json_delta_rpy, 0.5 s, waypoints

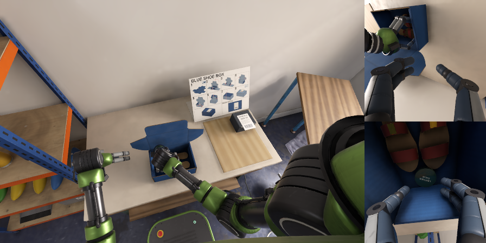R 459 13 61, 2 16 -99, -99 14 0, 62, tips 0 -41 145, 12 39 147, -12 38 147. L 469 170 221, 30 -51 -80, 23 86 -46, 44, tips 0 31 145, 12 -30 146, -12 -30 146. Base. Head -16 56. Camera 101 -19 972, 54 -16 -83, -28 -96 0

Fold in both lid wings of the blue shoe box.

{"right": {"position": {"x": -16.7, "y": -51.7, "z": 94.3}, "rotation": {"roll": 3.0, "pitch": 4.8, "yaw": -13.1}, "thumb": {"thumb_x": 0.0, "thumb_y": 1.0, "thumb_z": 0.0}, "index": {"index_x": 0.0, "index_y": 0.1, "index_z": 0.1}, "middle": {"middle_x": 0.0, "middle_y": 0.1, "middle_z": 0.1}}, "left": {"position": {"x": -0.1, "y": 0.3, "z": -0.1}, "thumb": {"thumb_x": 0.0, "thumb_y": 0.2, "thumb_z": 0.0}, "index": {"index_x": 0.0, "index_y": 0.1, "index_z": 0.1}, "middle": {"middle_x": 0.0, "middle_y": 0.4, "middle_z": 0.7}}, "head": {"pan": 0.1, "tilt": 0.0}}
